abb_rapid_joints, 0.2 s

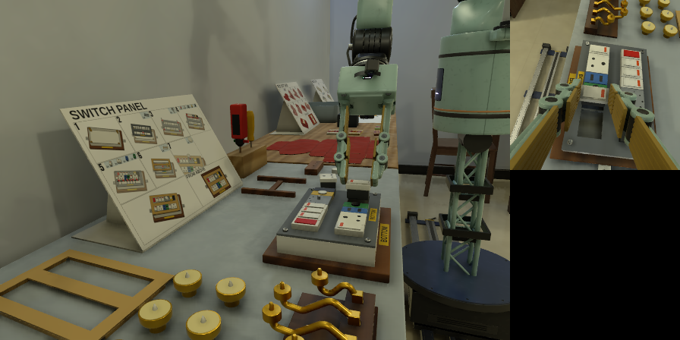R joints -63 65 111 -30 -40 3, 343 844 119, -1 69 -72, 100 1 0, 43. Torso joints 345. Base. Camera 284 1505 304, 38 -89 -26, -92 -38 -5
MoveAbsJ [-62.6,64.8,110.9,-30.5,-40.2,3.1], vmax, fine, tool0;
g_MoveTo 43.4;
Set_torso [344.6];
Set_base [0.0,0.0,0.0];

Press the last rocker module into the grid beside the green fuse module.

MoveAbsJ [-62.4,65.8,110.6,-30.5,-41.2,2.9], vmax, fine, tool0;
g_MoveTo 34.8;
